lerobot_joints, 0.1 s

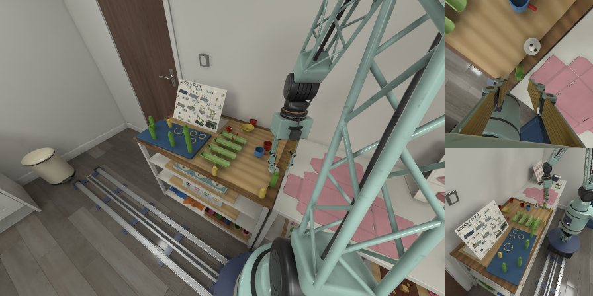R joints 29 14 138 -3 37 -9, 377 -208 148, -17 5 -98, -29 -96 0, 50. Torso joints 31. Base. Head -20 43. Camera 58 182 666, 69 -25 -68, -34 -94 0
{"j1.pos": 29.2, "j2.pos": 14.4, "j3.pos": 138.2, "j4.pos": -3.4, "j5.pos": 37.4, "j6.pos": -9.3, "grip.pos": 28, "t1.pos": 31.0, "forward.pos": 0.0, "left.pos": 0.0, "turn_left.pos": 0.0, "pan.pos": -19.9, "tilt.pos": 43.1}

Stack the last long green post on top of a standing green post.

{"j1.pos": 29.2, "j2.pos": 15.3, "j3.pos": 138.4, "j4.pos": -3.5, "j5.pos": 36.2, "j6.pos": -9.1, "grip.pos": 28, "t1.pos": 31.0, "forward.pos": 0.2, "left.pos": 0.1, "turn_left.pos": 0.0, "pan.pos": -20.0, "tilt.pos": 43.1}
